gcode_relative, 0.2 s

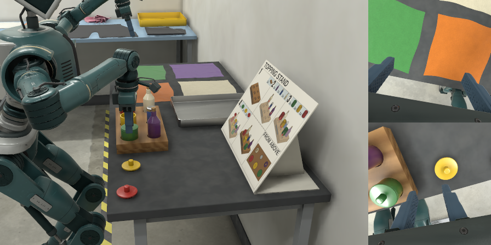R 326 -304 924, 0 2 -100, -10 -99 -2, 40. L 374 462 1056, 24 0 -97, 0 -100 0, 110. Base. Camera 304 -1444 1448, 15 90 -41, 99 -16 1

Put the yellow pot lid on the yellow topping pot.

T1 G91 G1 X-0.6 Y-32.4 Z-17.4 A0.1 B-0.1 C-0.4 S39.8
